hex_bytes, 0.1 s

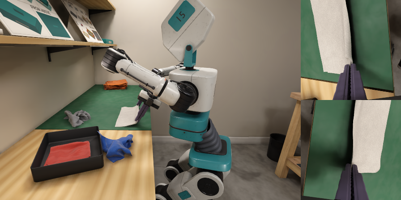R -76 404 1153, -47 88 -10, -88 -48 -4, 2. L -64 403 885, -48 88 4, 88 47 4, 2. Base. Camera 443, 1 31 95, 100 -2 0

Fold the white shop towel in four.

8007BD8107F67FE7FFFFF7FF84180E80B80A7F9FFF800800800
